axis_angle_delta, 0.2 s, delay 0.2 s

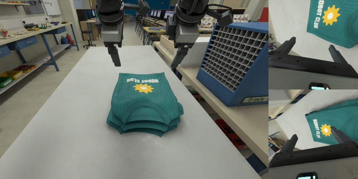R 540 -113 1060, 56 1 -83, -83 0 -56, 110. L 540 80 1060, 56 0 -83, -83 0 -56, 110. Base. Head 3 35. Camera 128 4 1178, 81 4 -58, 5 -100 0

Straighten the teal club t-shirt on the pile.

done
